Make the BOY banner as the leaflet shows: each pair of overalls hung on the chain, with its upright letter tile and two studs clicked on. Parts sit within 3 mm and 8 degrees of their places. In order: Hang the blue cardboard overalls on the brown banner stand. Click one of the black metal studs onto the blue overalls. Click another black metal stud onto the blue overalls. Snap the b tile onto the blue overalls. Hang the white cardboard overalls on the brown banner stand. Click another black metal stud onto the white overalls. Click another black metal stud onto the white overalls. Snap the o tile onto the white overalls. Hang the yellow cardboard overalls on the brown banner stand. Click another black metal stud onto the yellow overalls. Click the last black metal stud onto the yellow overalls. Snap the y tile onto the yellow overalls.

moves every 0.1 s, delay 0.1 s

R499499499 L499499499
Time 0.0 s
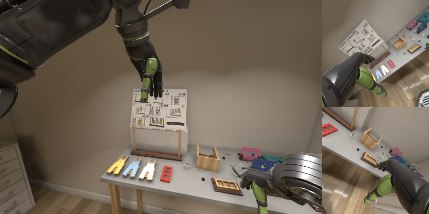C511 R573591320499600500529500596096t515488623i521606624m504606625r487607622l472604602e622576255 L495508330501600500471500404096t515512623i521394624m504394625r487393622l472396602e426502290 E517511

R493500498499499504500 L495503499
R484503495498498510500 L489510500500501500500
R470504491496497520500 L478520501500503500500
R455503485493497529500 L467530502500505500500
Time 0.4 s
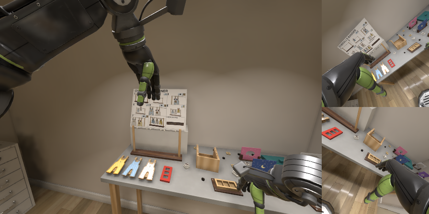C511 R565592318483598497525508596096t515488623i521606624m504606625r487607622l472604602e621579255 L490513330500600500469500405096t515512623i521394624m504394625r487393622l472396602e420506291 E517511

R446497480489497535500 L458538502500507500500
R443490475485498539500 L453543503500509500500e447540499
R446481471482499540500 L451546503500510500500e448546495
R451473469479500539500 L451546502500510500500e452551492
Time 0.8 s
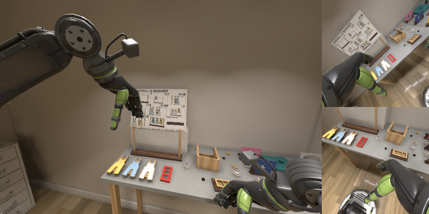C511 R543589309439577480512534593096t515488623i521606624m504606625r487607622l472604602e620586255 L474529332500600501459501409096t515512623i521394624m504394625r487393622l472396602e403518292 E517511

R458467469476500537500 L452546503500511500500e457553488
R464462469473500536500 L452547503499512500500
R471457471470500533500 L453547502499511500500
R477455473468499531500 L453546502500511500500
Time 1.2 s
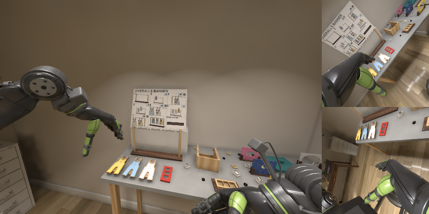C511 R524572295410522462484565574096t515488623i521606624m504606625r487607622l472604602e616596257 L452551333501600500444501417096t515512623i521394624m504394625r487393622l472396602e384542287 E517511

R484454477466498529500 L453545502500512500500
R490453480464497526500 L453545502500511500500
R495454484462496523500 L453546503501510500500
R498456489462495521500 L454546502501510501500e494538473
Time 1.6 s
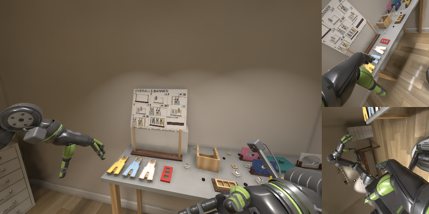C511 R518549286415463463451581533096t515488623i521606624m504606625r487607622l472604602e611601259 L431572335501600500431501427096t515512623i521394624m504394625r487393622l472396602e374565274 E517511

R501459494461494519500 L456544502500509501500
R504462499460493517500 L460540502500508500500
R505466505459492516500 L469531501500505501500
R506470510459492515500 L479521501501503501500
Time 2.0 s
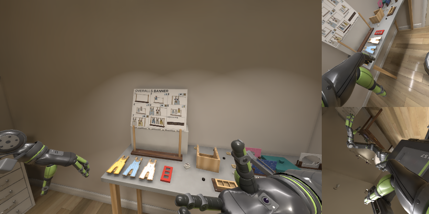C511 R520530286433427490429568481096t515488623i521606624m504606625r487607622l472604602e609603261 L412591336501600500423501437096t515512623i521394624m504394625r487393622l472396602e372579263 E517511

R508475515458493513500 L489511501
R508480520458493512500 L496503500500501500500
R508486525458494512500
R509493530458495511500
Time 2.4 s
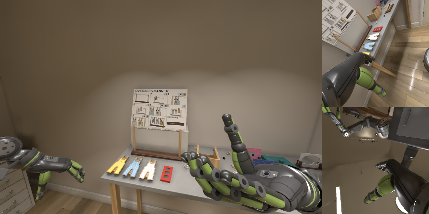C511 R523520295448422534424525441096t515488623i521606624m504606625r487607622l472604602e609603260 L407595336501600500421501439096t515512623i521394624m504394625r487393622l472396602e372581260 E517511

R511500534458497511500
R513506538458500511500
R517515541457503511500
R523523542458506510500
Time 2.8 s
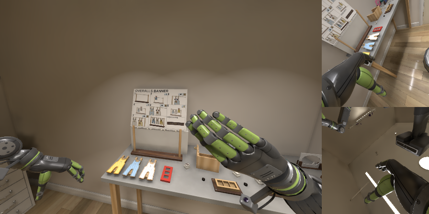C511 R528522313458450575426471439096t515488623i521606624m504606625r487607622l472604602e615598257 L407595336501600500421501439096t515512623i521394624m504394625r487393622l472396602e372581260 E517511

R529531540459510510500
R535538539460513510500
R540542533463515510500
R544545527465517509500
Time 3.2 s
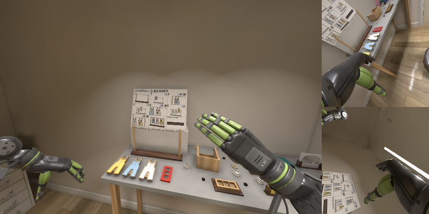C511 R542539332475499597429433481096t515488623i521606624m504606625r487607622l472604602e625586247 L407595336501600500421501439096t515512623i521394624m504394625r487393622l472396602e372581260 E517511

R546548519467518507500
R547549511469518506500
R547551503469517506500
R545552495470517505500
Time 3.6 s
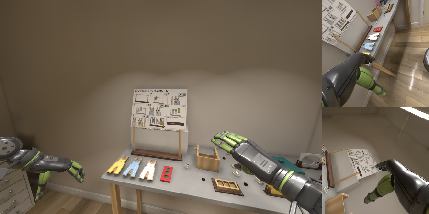C511 R563563339498545589440428535096t515488623i521606624m504606625r487607622l472604602e631575235 L407595336501600500421501439096t515512623i521394624m504394625r487393622l472396602e372581260 E517511

R542552486470516504500
R538552479470514505500
R532551471469512505500
R526549463468510505500
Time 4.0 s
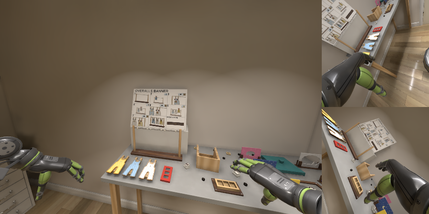C511 R581588331510580559458450576096t515488623i521606624m504606625r487607622l472604602e633570225 L407595336501600500421501439096t515512623i521394624m504394625r487393622l472396602e372581260 E517511

R520545456468507506500
R513540453470504507500
R507530457474502507500
R502521465479501506500
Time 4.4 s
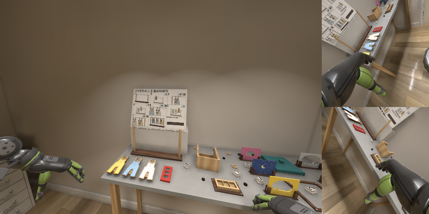C511 R588608310505599516469487594096t515488623i521606624m504606625r487607622l472604602e633568215 L407595337501600500421501439096t515512623i521394624m504394625r487393622l472396602e372581260 E517511

R500511478487500504500 L501499500
R500504491
hold
hold
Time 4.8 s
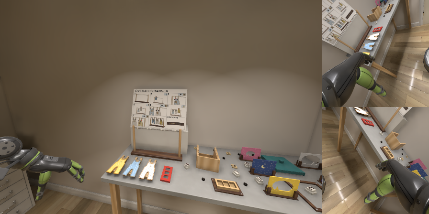C511 R588612301500600500469500595096t515488623i521606624m504606625r487607622l472604602e633568212 L407595336501600500421501439096t515512623i521394624m504394625r487393622l472396602e372581260 E517511

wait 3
R501499501 L501498500
hold
R501500500
R501500500
hold
R501498500 L501497500
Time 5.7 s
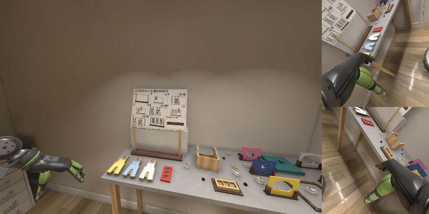C511 R588612301500600500469500595096t515488623i521606624m504606625r487607622l472604602e633568212 L407595337501600500421501439096t515512623i521394624m504394625r487393622l472396602e372581260 E517511

R500492500e500491500 L501492500e500494501
R500484500e500484500 L500484500e500487501
R501478500e500482500 L500478500e500482502
R501480500e500483500 L501479500e500482502
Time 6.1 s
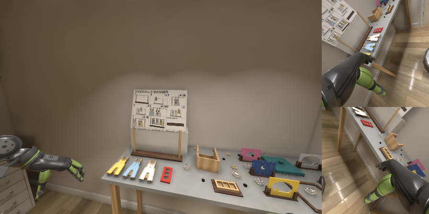C511 R588611301500600500469500595096t515488623i521606624m504606625r487607622l472604602e633567212 L407594337501600501421501439096t515512623i521394624m504394625r487393622l472396602e372581261 E517511

R501483500e500484500 L501483500e500484501
R500485500e500485500 L501484500e500485500
R500484500e500485500 L500484500e500484500
R500484500e500484500 L500484500e500484500
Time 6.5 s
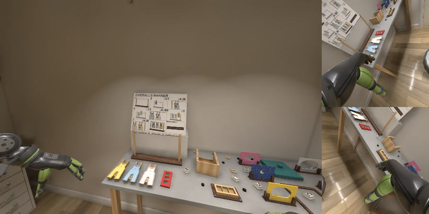C511 R588610301500600500469500595096t515488623i521606624m504606625r487607622l472604602e633567212 L407592337501600501421501439096t515512623i521394624m504394625r487393622l472396602e372580261 E517511

R501484500e500484500 L501484499e500484500
R501485500e500485500 L501485499e500485499
R501485499e500485500 L501485500e500485499
R500484499e500484500 L500483500e500484500
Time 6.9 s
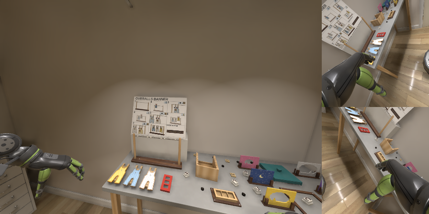C511 R588610301500600500469500595096t515488623i521606624m504606625r487607622l472604602e633566212 L407593337501600500421501439096t515512623i521394624m504394625r487393622l472396602e372579261 E517511

R500483500e500484500 L500482500e500484500
R501483500e500484500 L501483499e500484500
R501485499e500484500 L501484499e500485500
R501486499e500485500 L500486499e500486499
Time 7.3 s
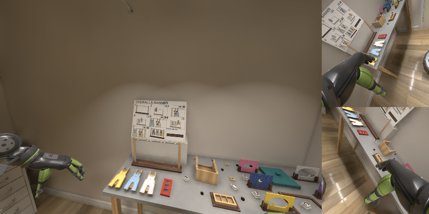C511 R588610301500600500469500595096t515488623i521606624m504606625r487607622l472604602e633567212 L407593337501600500421501439096t515512623i521394624m504394625r487393622l472396602e372580261 E517511

R500490500e500486500 L500490500e500487498
hold
hold
hold
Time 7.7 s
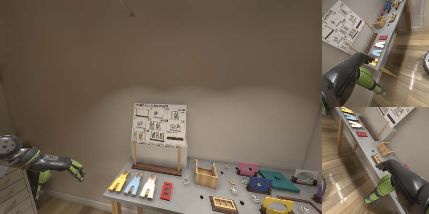C511 R588612301500600500469500595096t515488623i521606624m504606625r487607622l472604602e633567212 L407594337501600500421501439096t515512623i521394624m504394625r487393622l472396602e372581260 E517511

hold
L501498499
R501499499 B501500503
B505500511
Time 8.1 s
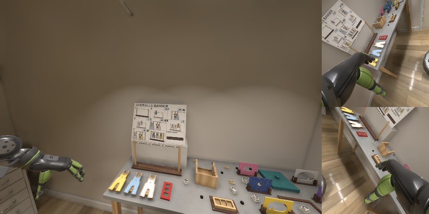C511 R588612301500600500469500595096t515488623i521606624m504606625r487607622l472604602e633567212 L407594337501600500421501439096t515512623i521394624m504394625r487393622l472396602e372581261 E517511

B510500524
B516501537
B521502548
B525502558
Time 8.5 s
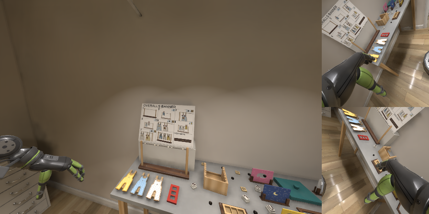C511 R588611302500600500469500595096t515488623i521606624m504606625r487607622l472604602e632567209 L407594337501600501421501439096t515512623i521394624m504394625r487393622l472396602e372581263 E517511

B527502566
B529502570
B531503572
B531503573
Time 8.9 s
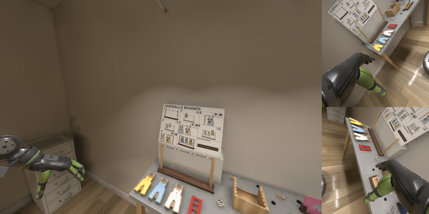C511 R588612301500600500469500595096t515488623i521606624m504606625r487607622l472604602e632567206 L407594337501600500421501439096t515512623i521394624m504394625r487393622l472396602e372581262 E517511

B530502571
B527502565
B524502557
B520502548
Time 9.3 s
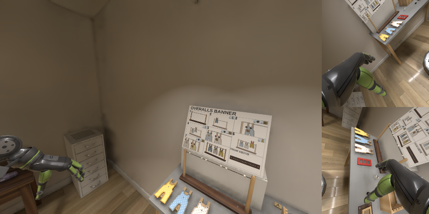C511 R588612301500600500469500595096t515488623i521606624m504606625r487607622l472604602e633567211 L407594336501600500421501439096t515512623i521394624m504394625r487393622l472396602e371581260 E517511

B515501537
B510500525
B505500511
hold
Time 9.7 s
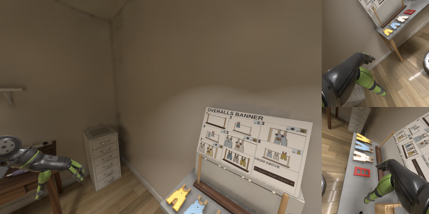C511 R588612301500600500469500595096t515488623i521606624m504606625r487607622l472604602e633567210 L407594336501600500421501439096t515512623i521394624m504394625r487393622l472396602e372581260 E517511

hold
hold
hold
hold
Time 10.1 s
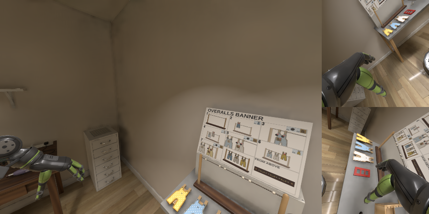C511 R588612301500600500469500595096t515488623i521606624m504606625r487607622l472604602e633567212 L408594337501600501421501439096t515512623i521394624m504394625r487393622l472396602e372581261 E517511

E487509
E460528
E425552
E396573
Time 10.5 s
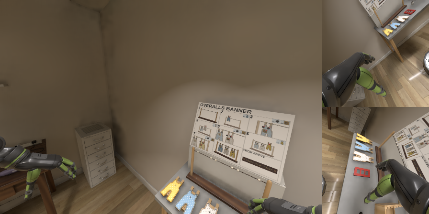C517 R577609313500600500456500590096t515488623i521606624m504606625r487607622l472604602e634565231 L393592322501600501431501428096t515512623i521394624m504394625r487393622l472396602e368578242 E509517

E379586
E378587
E392576
E423554
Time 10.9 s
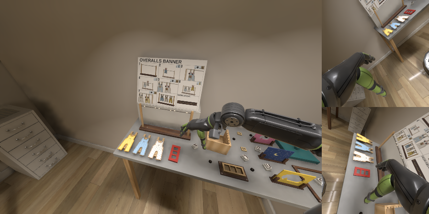C536 R531602340500600500420500561096t515488623i521606624m504606625r487607622l472604602e619558291 L362585266500600501470501405096t515512623i521394624m504394625r487393622l472396602e376571183 E482536

hold
hold
hold
hold
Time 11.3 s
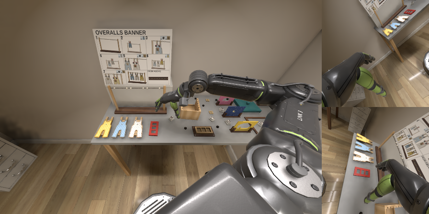C544 R508599345500600500410500543096t515488623i521606624m504606625r487607622l472604602e604555315 L358582239500600501490501401096t515512623i521394624m504394625r487393622l472396602e388569160 E471544

hold
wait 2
R493501501500499500500t500510501i500490501m500489500r500489500l500492504
R483505503500497500500t500512501i500488501m500488500r500488500l500491505
R469511505500495500500t500513501i500487500m500488500r500489500
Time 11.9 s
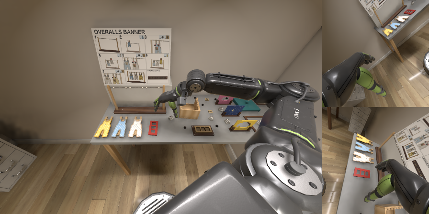C544 R504600346500600500409500541085t515497624i521596626m504597625r488597622l472598606e600555319 L357582238500600501490501400096t515512623i521394624m504394625r487393622l472396602e388568160 E470544

R455516508500492500500t500508500r500494500l501495502
R445520509500489500500t500510501i500496501r500493500l501494502
R441523510501487500500t500504500i500496500m500496500r500496500l500498501
R439523510501486501500t500502500m500495500r500496500l500496501e442511526
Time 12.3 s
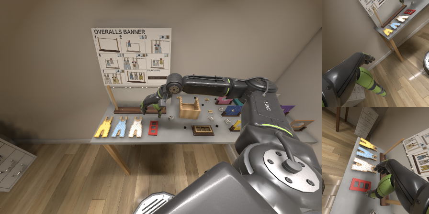C544 R484608349501600499404501529069t515507625i521589626m504591625r488590622l473592608e586558330 L358582238500600501490501400096t515512623i521394624m504394625r487393622l472396602e388568160 E470544

R439523509500485501500t500502500i500499500m500499500l500497501
R439523510501486501500t501517498i500493500m500496499
R440524510501487501500t500504500i500496500m500498500
R446523509501489501500t500495500i500501500
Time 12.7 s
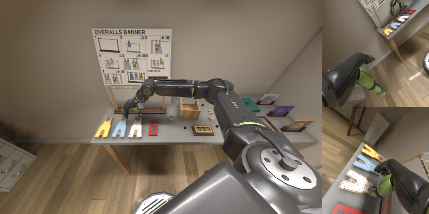C544 R457619353501600499400501507053t516516624i521583626m504587625r488587622l472589609e559565339 L358583238500600501490501400096t515512623i521394624m504394625r487393622l472396602e389569160 E470544

R455523508501491501500
R472519505501494501500
R487516502
R497509502
